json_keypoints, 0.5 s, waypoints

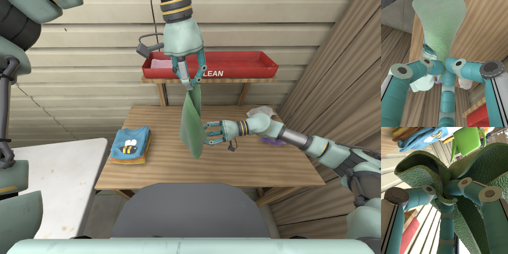R 437 -46 214, 1 96 -28, -57 23 79, 6, tips 0 -10 144, 12 4 144, -6 8 144. L 436 -3 447, 0 -17 -99, 64 76 -13, 0, tips 0 8 142, 3 -6 141, -8 2 140. Base. Head 0 48. Camera 105 -1 640, 67 0 -75, 0 -100 0
{"right": {"points": [436.8, -161.1, 247.2, 444.7, -48.7, 203.8, 430.0, -42.8, 224.4], "thumb": [0.0, -10.5, 144.4], "index": [11.8, 3.7, 144.0], "middle": [-5.8, 8.3, 143.8]}, "left": {"points": [436.8, 17.8, 565.0, 442.9, 5.0, 445.4, 430.0, -10.1, 448.1], "thumb": [0.0, 8.3, 142.4], "index": [2.9, -6.0, 141.2], "middle": [-7.5, 2.2, 140.4]}, "base": [0.0, 0.0, 0.000], "head": [0.000, 0.838]}

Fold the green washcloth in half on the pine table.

{"right": {"points": [436.3, -159.3, 248.1, 449.0, -48.8, 198.3, 424.9, -39.0, 232.0], "thumb": [0.0, -20.1, 146.8], "index": [17.0, 10.2, 146.3], "middle": [-18.0, 9.6, 146.8]}, "left": {"points": [436.8, 18.0, 565.4, 451.9, 15.7, 443.9, 421.0, -20.6, 450.3], "thumb": [0.0, -14.8, 126.0], "index": [-23.3, 12.9, 114.2], "middle": [22.1, 12.2, 115.3]}, "base": [0.0, 0.2, 0.000]}
